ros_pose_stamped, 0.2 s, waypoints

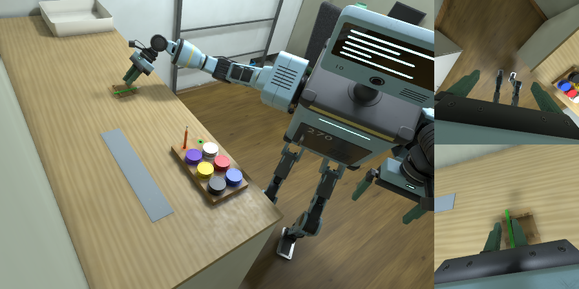R 198 -867 68, 64 -31 -71, -45 -89 -1, 24. L 487 112 282, 0 0 -100, 0 -100 0, 110. Base. Camera 1032 -152 791, -68 -21 -70, -44 89 16
right_pose: {position: {x: 0.1977, y: -0.8667, z: 0.0675}, orientation: {x: 0.898, y: -0.216, z: 0.374, w: 0.084}}
right_gripper: {position: 0.0236}
left_pose: {position: {x: 0.4865, y: 0.1116, z: 0.2817}, orientation: {x: 1.000, y: 0.001, z: 0.000, w: 0.001}}
left_gripper: {position: 0.1100}
base: {forward: 0.0000, left: 0.0000, turn_left: 0.000}

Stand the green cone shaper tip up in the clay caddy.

right_pose: {position: {x: 0.1978, y: -0.8674, z: 0.0616}, orientation: {x: 0.898, y: -0.217, z: 0.374, w: 0.087}}
left_pose: {position: {x: 0.4865, y: 0.1120, z: 0.2817}, orientation: {x: 1.000, y: 0.001, z: 0.000, w: 0.001}}
base: {forward: 0.0000, left: -0.0001, turn_left: 0.000}
